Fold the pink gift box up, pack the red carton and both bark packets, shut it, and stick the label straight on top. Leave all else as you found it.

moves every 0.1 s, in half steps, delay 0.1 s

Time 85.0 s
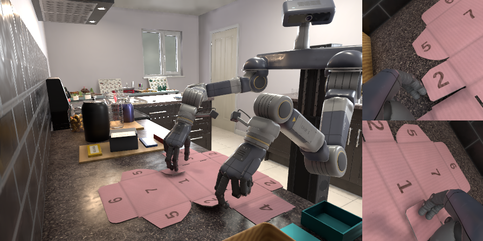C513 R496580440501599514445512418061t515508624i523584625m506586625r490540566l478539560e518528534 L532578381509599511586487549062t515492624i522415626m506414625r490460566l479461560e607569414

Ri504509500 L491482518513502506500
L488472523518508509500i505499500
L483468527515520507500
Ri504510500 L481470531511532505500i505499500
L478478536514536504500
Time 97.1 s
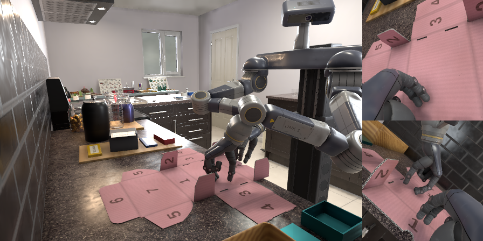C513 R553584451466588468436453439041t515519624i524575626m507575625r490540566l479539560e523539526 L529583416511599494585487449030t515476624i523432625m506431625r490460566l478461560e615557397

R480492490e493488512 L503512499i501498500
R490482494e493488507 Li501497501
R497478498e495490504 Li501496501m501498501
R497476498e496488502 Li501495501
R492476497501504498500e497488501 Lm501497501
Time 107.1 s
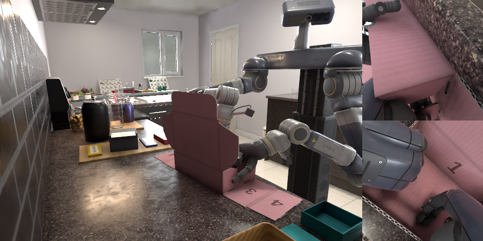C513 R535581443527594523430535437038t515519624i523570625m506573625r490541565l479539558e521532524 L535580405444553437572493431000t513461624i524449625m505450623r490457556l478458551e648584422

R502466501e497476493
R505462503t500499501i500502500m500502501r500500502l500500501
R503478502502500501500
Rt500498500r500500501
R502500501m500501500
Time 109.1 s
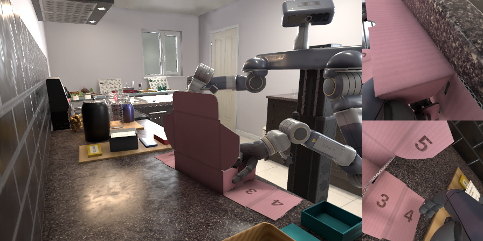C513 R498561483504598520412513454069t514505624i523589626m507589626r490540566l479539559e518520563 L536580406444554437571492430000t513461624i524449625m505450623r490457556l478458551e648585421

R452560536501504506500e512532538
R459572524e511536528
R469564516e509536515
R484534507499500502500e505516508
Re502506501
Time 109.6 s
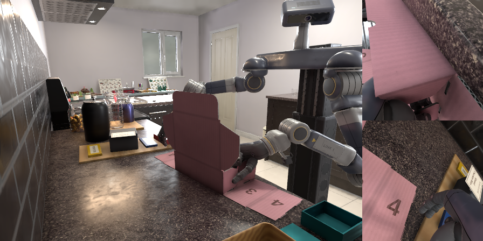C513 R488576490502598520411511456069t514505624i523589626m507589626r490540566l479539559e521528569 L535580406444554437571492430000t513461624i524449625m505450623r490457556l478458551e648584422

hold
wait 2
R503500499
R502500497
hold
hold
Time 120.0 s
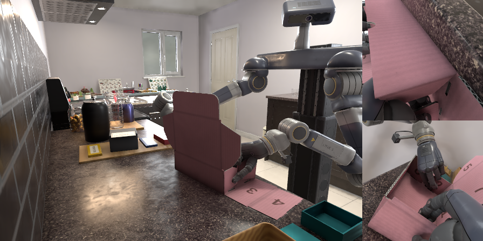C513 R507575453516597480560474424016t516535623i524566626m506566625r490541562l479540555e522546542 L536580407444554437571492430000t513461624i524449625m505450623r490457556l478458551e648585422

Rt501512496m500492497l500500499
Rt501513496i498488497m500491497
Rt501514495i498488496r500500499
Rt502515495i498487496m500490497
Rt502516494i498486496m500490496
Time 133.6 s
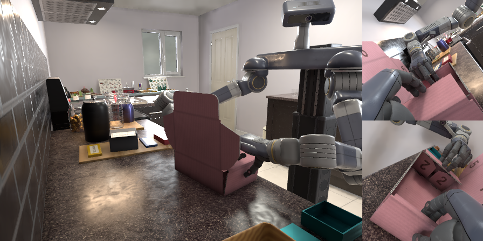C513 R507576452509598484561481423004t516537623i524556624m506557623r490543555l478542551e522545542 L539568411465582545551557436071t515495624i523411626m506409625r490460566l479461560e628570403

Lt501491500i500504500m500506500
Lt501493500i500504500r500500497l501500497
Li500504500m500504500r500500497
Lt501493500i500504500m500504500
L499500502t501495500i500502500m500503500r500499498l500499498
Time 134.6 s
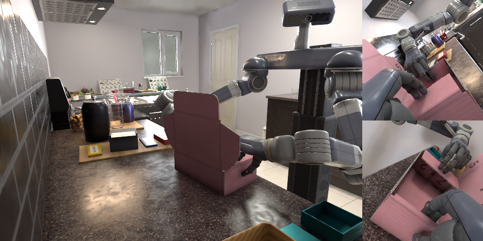C513 R507576452509598484561481423004t516537623i524556624m506556623r490543555l478542551e522545542 L540570411464581546550559436056t514487624i524416626m506415625r490459561l479460555e629572405

L503512495512500507500i500503500m500503500
L502510497508500505500t501499500m500503499
L502508497505500503500t501496500i500506500m500506499
L502506497
L501506498493500493500t501496500i499506500
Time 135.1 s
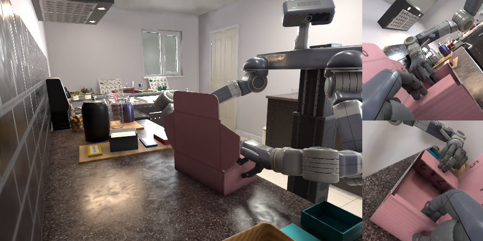C513 R507576452509598484561481423004t516537623i524556624m506557623r490543555l478542551e522545542 L541571410459575552546566441050t515483624i524418626m506418625r490459562l479460556e629574407

L499506502481500486500t501496500i499506500m500504500
L498506503475500480500t501496499i499506499m500504500
L498506503472500478500t500496499i500506499m500504500
L498508503472500478500t500496499i500505499m500504499
L498508503472500478500t500496500m500503500e493472474
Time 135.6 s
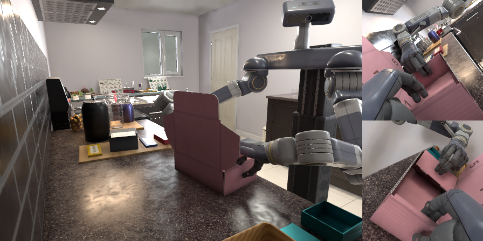C513 R507576452509598484561481423004t516537623i524556624m506557623r490543555l478542551e522545542 L541573410472589536555546430039t515478623i523424625m506423625r490459562l479460556e628569402

L498510503473500479500t500496500i500503500m500503500
L498510499475500480500
L500510500478500482500t500497500i500503500m500503500
L501508498481500486500i500503500
L502508497484500488500t500497500i500503500m500503500
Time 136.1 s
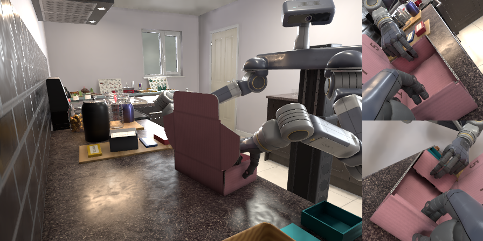C513 R507576452509598484561481423004t516537623i524556624m506557623r490543555l478542551e522545542 L541575409489598514561518423031t515473623i523427625m506427624r490459562l479460556e625562397

L502508497487500490500i500504500m500503500
L503508495493500493500t500498500
Lt500498500i500504500m500503500r500501501
Lt500498500m500503500
R501500498500500500500 L501500498500500500500
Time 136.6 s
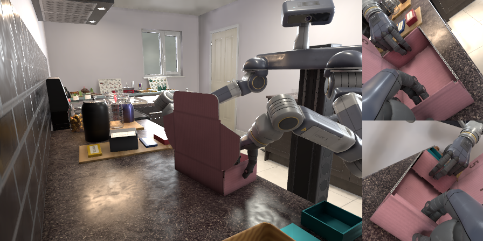C513 R507576452509598483561481423004t516538623i524556624m506557623r490544555l478542551e522545542 L541575409495600506561507421027t516470623i524429625m506429625r490459562l479460556e624560396

hold
Lt500497499i500505499m500504499
hold
hold
Lt500496499
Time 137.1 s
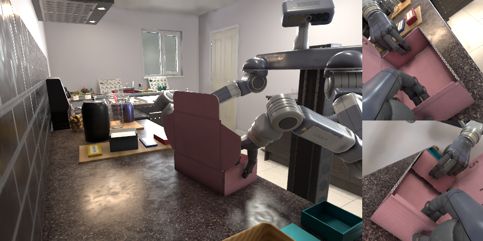C513 R506576451509598483561481423004t516538623i524556624m506557623r490543556l478542551e522545542 L541575408495600505561507421023t516469623i524431625m507431625r490460562l479460556e624560396

R502504504503500499500 L502502501498500499500t500495499m500503500
R504512505507500497500 L506502501493500493500t500493498i499505499m500504499
R504518505508500495500 L508504503487500487500t501492498r499500500
R503520507508500495500 L502506504482500484500i499506499m499505498
L500508504478500482500l500500499
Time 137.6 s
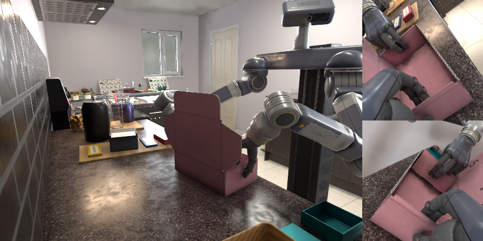C513 R507576452510598484561482423004t515538623i524556624m505557623r490544555l478542551e522545541 L542575408501600498561498421020t515467623i524432625m507432625r490460562l479460556e621557394

L500512504478500482500i499506499m500505499r500499499
L499514502483500485500t501492498m500505499
L502518501491500492500t501491497i500505499
L503516499498500499500t501489497
L504508498512500507500t502487496i500504499m500504499
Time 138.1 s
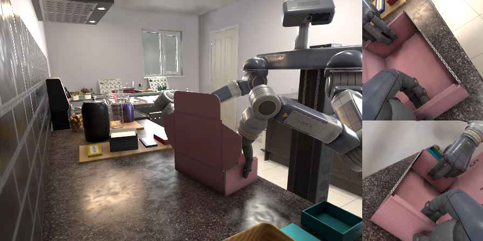C513 R507576452509598485561482423004t515538623i524556624m505557623r490544555l478542551e522545541 L542577409511598485560481423016t515467623i523436624m506436623r490458560l478460555e618554394

L505500496521500515500t502486496i499504499
L506498494526500519500t502484495i499505499m500504499r500501500l501500499
L507496493528498520500t502483495i499507499m500505499r500501499
L506496494528498520500t502482494i499508498m500506499
L506496494528498520500t502481493i499509498m500507498e526524511
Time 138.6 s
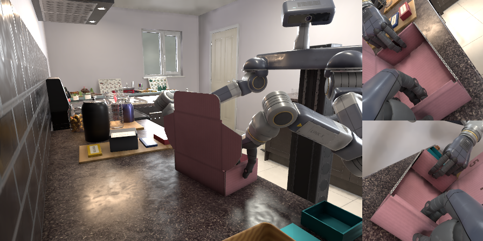C513 R507576452509598485561482423004t515538623i524556624m505557623r490544555l478542551e522545541 L542576408497600504561505421014t515466623i523436625m506436624r490458560l479460554e624562396

L505498496526498519500t502479492i499510497m499509497
L505498496521500515500t503478492i499511497l500499499
L502498497514500508500t503476491m499509497
L501500498t503475490i499512497m500510496r500500499
Lt503473489i499513496m500511496
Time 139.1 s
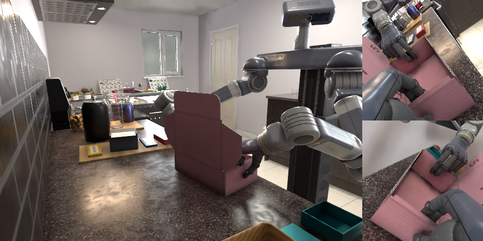C513 R507576452509598485561482423004t515538623i524556624m505557623r490544555l478542551e522545541 L543575408484597520559526423012t515465624i523438625m506438625r490458559l478459554e628565399

L500500500502498501500t503473488i498514495m500512495
Lt503472487m499512494r500501499l500500499
hold
Lt504470486i498515495m499513494r500501498
L500502500t504471486i498515494r500500498
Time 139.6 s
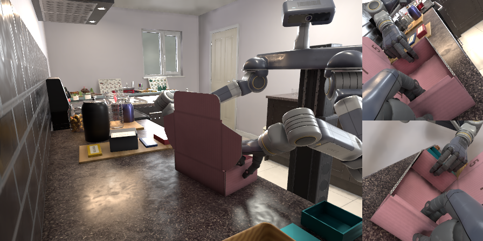C513 R507576452509598485561482423004t515538623i524556624m505557623r490544555l478542551e522545541 L543575408484597520559526423011t515464623i523439625m506439625r490457558l478459553e628566399

L499510502t503474488i498513495m499512494l500499499
L501518503t502478491i499511496m499510496r500500498
L501526503t502480493i499509497m499508497l500499499
L499534502t502482494
L502540501t501484494
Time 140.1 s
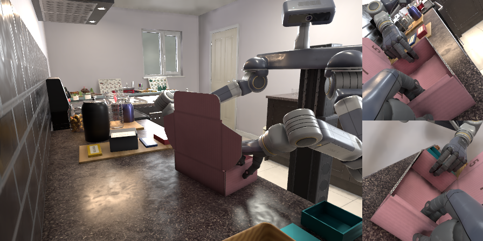C513 R507576452509598485561482423004t515538623i524556624m505557623r490544555l478542551e522545541 L543576408482596520558527423011t516465624i524439625m506439625r490456557l478458551e628566399

L502546501i499508497m500507496
L502552501t501485495m500507497
L502556501m500506497
L502556501
Lt500486496i498507498
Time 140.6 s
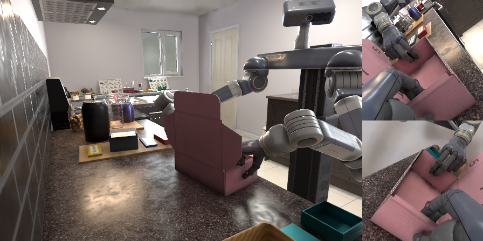C513 R507576452509598485561482423004t515538623i524556624m505557623r490544556l478542551e522544541 L542576408480596519558527423011t516465623i524439625m507439624r490455557l478458551e628566400

R497502498500500500500 L497502498500500500500
hold
hold
hold
L502504504
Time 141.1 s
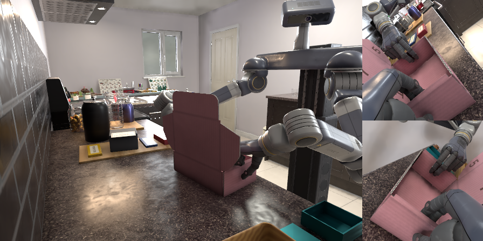C513 R506576451509598484561482423004t516538623i524556624m506557623r490543556l478542551e522545541 L542576407480596518558527423011t515464624i523438625m507438625r490457556l478458551e628567400

R503506502 L502502501504500498500t503477491i499513496m499511495l501501500
R503512502 L502500497505498492500t505467483i498519493m499517492
R503518502 L502498497500498486500t505466482i497519492m499517491l501500500
R503522502 L500500500487498483500t505466482i496520492m498518491
R503526502 L499502502481498481500
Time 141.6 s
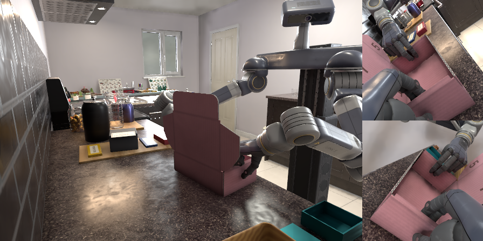C513 R506576451508598483561481423004t516538623i524556624m506557623r490544556l478542551e522545541 L542575407486598517560522423008t515462623i523440625m507439625r490457556l478458551e627565399

L498502503483500482500
L496502502483500485500
L497502501485500486500
L497504501483500485500e484474488
L496506502480500483500
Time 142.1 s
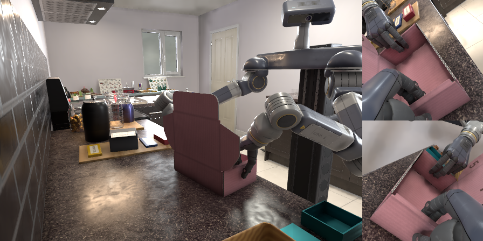C513 R506576451508598483561481423004t516538623i524556624m506557623r490544556l478542551e522545541 L542576407500600501562501421005t514462623i521442625m503442624r490457556l478458551e623559396

L496508502478500482500
L496512502479500485500t507467482i499515493m502513494
L497516501486500489500
L500520500493500493500
L501518498503500502500
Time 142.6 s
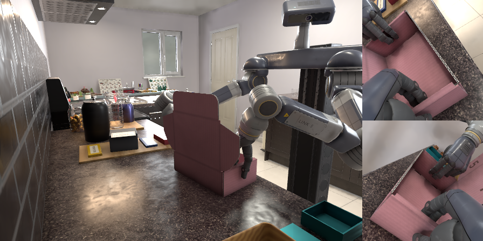C513 R506576451508598483561481423004t516538623i524556624m506557623r490544556l478542551e522545541 L542576407512598485561481423003t514462623i521444623m505444622r490457556l478458551e617553394

L503512495515500510500
L504506493523500517500
L503502495524498518500
L503500495526498519500t505468483i499515494m500514493
L503500495527500521500
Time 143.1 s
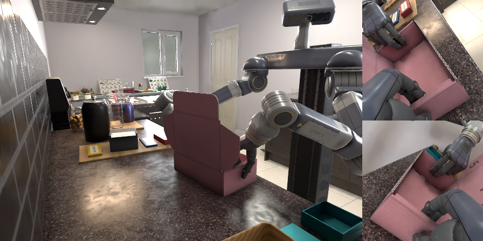C513 R506577451508598483561481423004t516538623i524556624m506557623r490544556l478542551e522545541 L542576407498600504562504422003t515461623i522443624m506443623r490456556l478458551e623560396

L503500495525500520500
L505500496526498519500e521522511
L505500496520498513500
L504500498513498506500
hold
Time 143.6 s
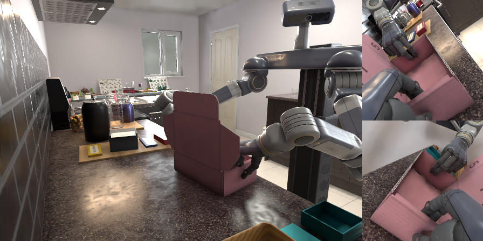C513 R506577451508598483561481423004t516538623i524556624m506557623r490544556l478542551e522545541 L542576407484597519559525423003t515462623i523443624m509443624r490456558l478458551e627565398

hold
L502508501t504473487i498513494m497512492
L502518501t504477490i499510495m497510494
L503526499t503480492i499509496m497509495r500501499
L503534499t502482493i499507497m498506497
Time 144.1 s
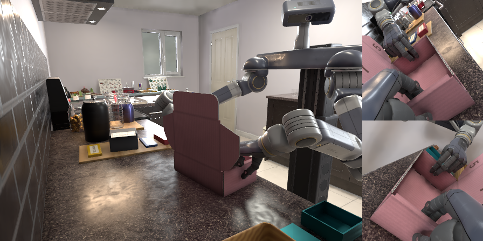C513 R506577451508598483561481423004t516538623i524556624m506557623r490544556l478542551e522545541 L542576407482596520559526424004t516462623i524443624m507443624r489455558l478458551e628565399

L503540499t502484494i498506498m499505497
R502526501 L502548501t501485494i499505498
L502552501t501486495m500505497r500501499
L502556501m500505498
Lt501488496r500501499
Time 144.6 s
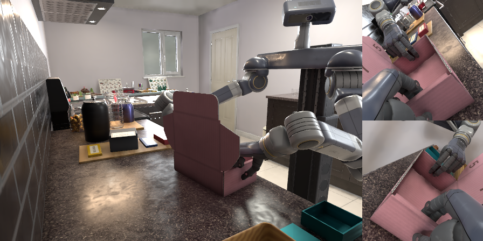C513 R506576451508598483561481423004t516538623i524556624m506557623r490544556l478542551e522545541 L542577406480596519559527424004t516461622i524442625m507441625r489454559l478458551e628566399

Li499506498m499505498
Lt501489497m499505497
hold
hold
R502526501500498488500t503527487i497488495m500490496r500499500 L501544503
R501526503496498481500t502523490i497490496m500492497 L501536503
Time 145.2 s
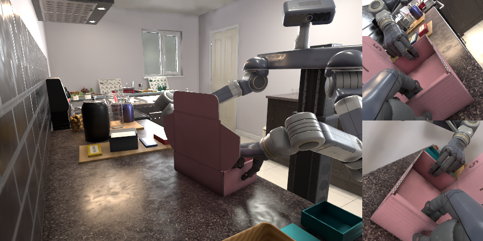C513 R506576451509598482561481423004t516538623i524556624m506557623r490544556l478542551e522546540 L542577406480596519559528424005t515461623i524442625m506441624r489454559l478458551e628566399

R502532501t502520492i497491497m500494498 L501530503
R502538501503500492500t502519493i498493497m500495498r500499499 L501524503
R502544501t502517493m500496498 L499522502
R502550501t502516494i499494497m500497498 Li499505498
R502550501t502515495i499494498
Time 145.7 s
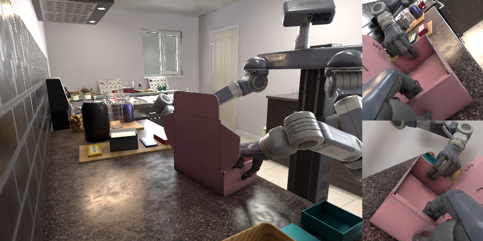C513 R506577451514596478561473425005t515537623i523556624m506557623r490544557l478542551e523547540 L542577406482596520559527424005t515461623i524442625m506441624r489454559l478458551e628566399

R502550501i499495498m500497499
Rt501514495
Rm500498499
Rt501514496
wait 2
R503530502t501507498i500498499m500499499r500499500 L501516503t501494498i499503499m500503499r500501500
R504510500t500500499i500499500m500499500r500500501 L502510504t500499500i500499500m500501500r500500501
R503506499t500498500i500501500m500501500r500500501e497494498 L501506503t500502500i500499500m500499500r500500501
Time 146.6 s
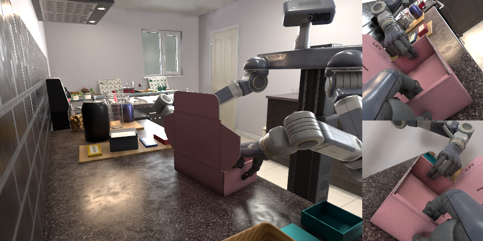C513 R507577451515597479560475425007t515536623i523557624m506558623r490544557l478542551e523547540 L542577406483596520560526424006t515462623i523441625m506440625r489454559l478458551e628566399

R503502499t500497500i500502500m500503500r500501500 L501504503t500503500i500497500m500497500r500500501
R503500502t500497500i500504500m500504500r500501500 L501500503t500504500i500497500m500496499r501500500
R502492501t500492500i500509500m500509500r500499502l500499501 L501492503t500510501i500492500m500492500r500501501l500501501
R502456501t500483501i500518501m500517502r500496505l501497503 L502458501t500518501i500484500m500484500r500504504l500500503
R500418504500502500500t500476501i501524501m500524502r500498504l501498505 L506420499t501524501i500479500m500479500r500503503l500501504
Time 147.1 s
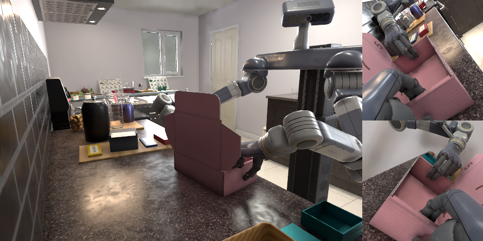C513 R506573451517597481560474424026t515526624i523567625m506567624r490543559l478540552e522545541 L542573406484596522560527425026t514472624i524431625m506431625r489455561l478459552e627565398

R496408521504512500500t500479501i501521501m500521502r500497505 L519410493498490499500i500483500m500484500r500503504e499460471
R489420540508526503500m500513500l500500502 L537422486496478495500t500512500m500491500r500502503l501503504
R482444559514542504500r500498503l500500502e493476568 L565446472496462491500t500505500l501502503
R475468574518554504500r500500502e498478586 L586468464495448490500l501501503
R472478579520558505500i500501500r500500502 L595478460493440489500r500501501
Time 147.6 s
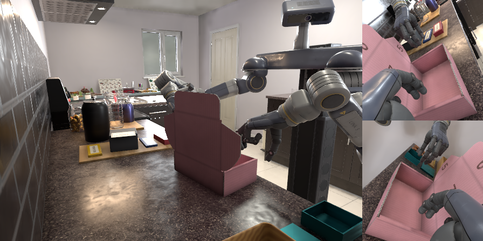C513 R502554463509599487535484407068t515505625i524588626m506589625r490540564l478539557e520537555 L555555399485598514580520443062t515492624i524415625m506415625r490459565l479461558e636561393

R471478584520560505500l501500502 L598480460494440487500
R467476588518562504500r500500501 L596480459494440487500l500500501e568500505
R461476596516562505500 L587480462494444487500e578484497
R455474611512560503500l500500501 L554488477496466491500e554480493
R446472624507560500500 Le518490497
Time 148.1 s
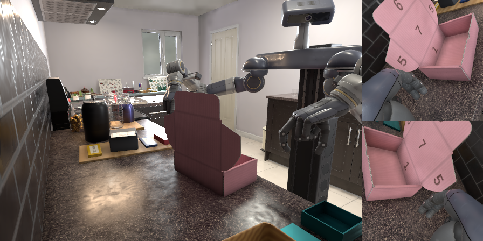C513 R493549486501600499484499401068t515505625i524588626m506589625r490540566l479539559e523532573 L577550389491600502599509487062t515492624i524415625m506415625r490460566l479461559e653561394

R440472630503558499500
R438474633502558501500e540484568 L499500502500500500500
R441472633502558501500e540480560
R446472624502552501500e536482548
R469482577502532501500e521486527 L502500501
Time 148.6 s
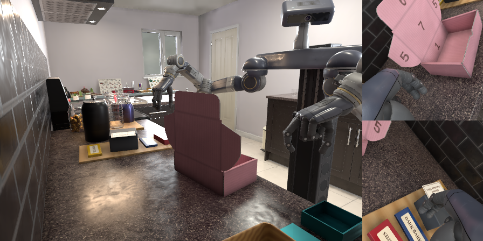C513 R475540525501600501431501428068t515505625i524588626m506589625r490540566l479539559e536526596 L578550389491600502599509489062t515492624i524415625m506415625r490460566l479461559e656560394

R491494525
hold
hold
R503500499
hold
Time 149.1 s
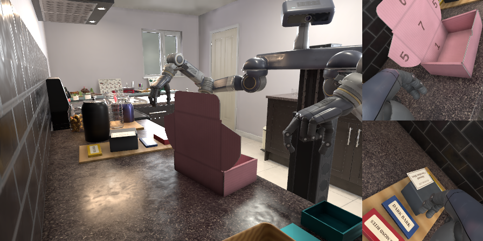C513 R474539528501600501427502431068t515505625i524588626m506589625r490540566l479539559e537525597 L578550389492600502599509489062t515492624i524415625m506415625r490460566l479461559e655560394

R503500502 L505498503
hold
R502500501
R502500501
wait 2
R510538487498514499500
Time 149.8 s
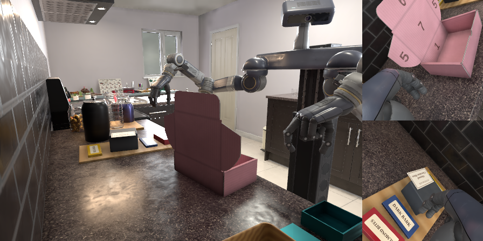C513 R474540529501600501427502431068t515505625i524588626m506589625r490540566l479539559e537525597 L578550389491600502599509489062t515492624i524415625m506415625r490460566l479461559e656560394

R517578473497526498500
R518594467495530497500e513550501
R519586469497528498500
R513552482497518501500
hold
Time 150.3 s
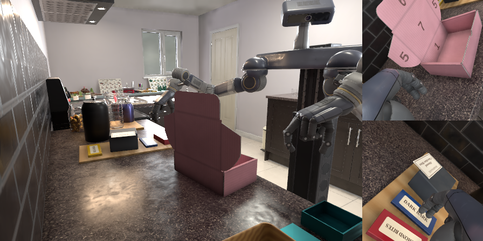C513 R478560521503600498414501450068t515505625i524588626m506589625r490540566l479539559e540536597 L578550389492600502599509489062t515492624i524415625m506415625r490460566l479461559e656560394

R502500501
hold
R502498501
hold
hold
R502498501
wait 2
R495528497
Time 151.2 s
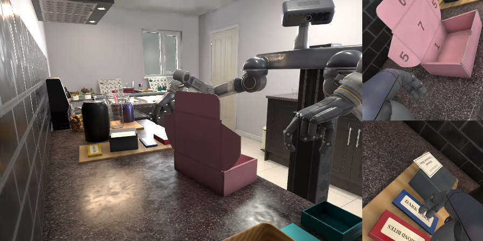C513 R478560521503600498413501450068t515505625i524588626m506589625r490540566l479539559e540536597 L578550389491600502599509489062t515492624i524415625m506415625r490460566l479461559e656560394

R490558494
R493566496500502500500e509532494
R498560499e511526497
R502552501500500500500
R503540502
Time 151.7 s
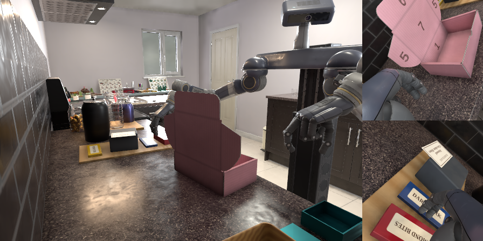C513 R476576520503600498413501450068t515505625i524588626m506589625r490540566l479539559e542544596 L578550389491600502599509489062t515492624i524415625m506415625r490460566l479461559e656560394

R503522502
hold
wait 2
Rt500504500i500497500m500495500
hold
Rt500504500i500497500m500495500
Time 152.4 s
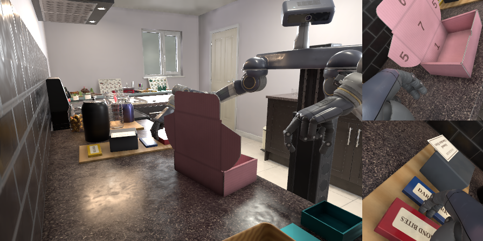C513 R476579520503600498413501450065t515507625i524587626m506586625r490540566l479539559e543546596 L578550389491600502599509489062t515492624i524415625m506415625r490460566l479461559e656560394

Rt500504500i500496500m500495500
Rt500504500m500495500
Rt500504500i500496500m500499500
Rt500504500i500496500m500501500
Rt500499500i500496500
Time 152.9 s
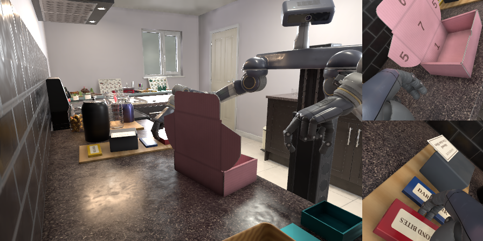C513 R476579520503600498413501450055t515512625i524582626m506582625r490540566l479539559e543546596 L578550389491600502599509489062t515492624i524415625m506415625r490460566l479461559e656560394

Rt500499500i500500499m500499500
Rt500504500i500498500m500497500r500500499
Rt501510499i499496499m500495499r500500497l501501498
Rt501512499i499494500m500495499
Rm500495499r500500497l501500497
Rt500512498i500493499m500493499r500500497l500500498
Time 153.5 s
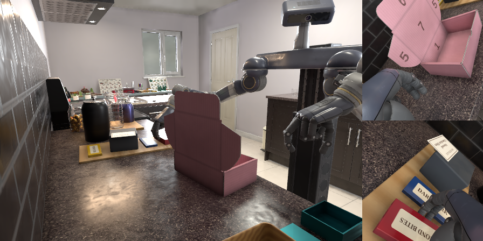C513 R476579520503600498413501450052t515514624i523580626m506580625r490540563l479540557e543546596 L578550389491600502599509489062t515492624i524415625m506415625r490460566l479461559e656560394

Rt500512499l500500498
Rr500500497l500500498
R502480501l501501498
R500448500r500501497l500501498
R502416497e473452497
R505396489r500501497l500500498e465438492
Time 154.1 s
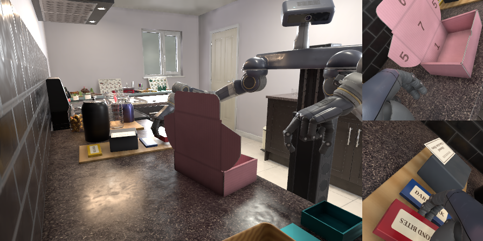C513 R476571520503600498413501450051t515513625i524579625m507579625r490541559l479541553e541541596 L578550389491600502599509489062t515492624i524415625m506415625r490460566l479461559e656560394

R518412457500496500500e461446480
R538454406500490500500e449468449
R550486371500486500500r499501499l500501499e443480429 L503500499
R553496359500486500500e442482415
R557498363500488500500e448484406
